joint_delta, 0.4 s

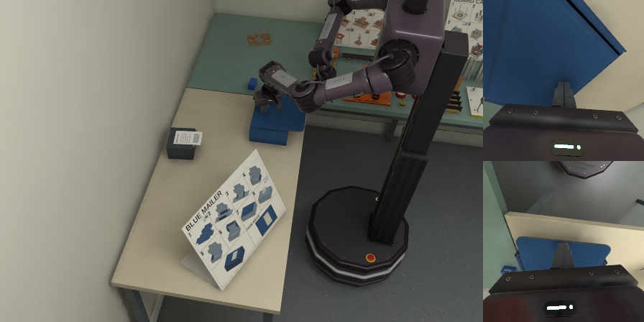R joints 60 30 -104 108 -60 -48 142, 358 -62 929, 28 3 -96, -29 96 -5, 0. L joints 60 8 -88 57 -55 -24 75, 544 -25 914, 20 -15 -97, 80 60 7, 0. Torso joints 925. Base. Camera 217 1504 2382, 18 -63 -76, -96 -27 0

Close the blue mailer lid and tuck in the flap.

R502499503495501506496500 L494493494482511505491505 B500500500
